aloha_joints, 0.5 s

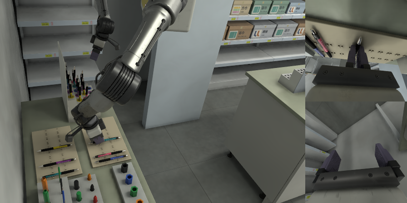R joints 64 48 -125 128 19 -71 114, 303 -220 143, 31 -4 -95, 13 99 0, 94. L joints 49 56 -110 96 75 -50 -119, 267 335 27, -33 -9 -94, 27 -96 0, 8. Torso joints 566. Base. Camera 249 1186 871, -17 -79 -59, -98 12 12
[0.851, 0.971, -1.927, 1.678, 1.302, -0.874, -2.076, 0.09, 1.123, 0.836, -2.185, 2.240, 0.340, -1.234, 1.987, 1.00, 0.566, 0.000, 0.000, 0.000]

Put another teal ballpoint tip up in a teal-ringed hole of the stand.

[0.889, 1.033, -1.920, 1.820, 1.189, -0.904, -1.976, 0.00, 1.123, 0.837, -2.185, 2.241, 0.340, -1.234, 1.987, 1.00, 0.566, 0.000, 0.000, 0.000]
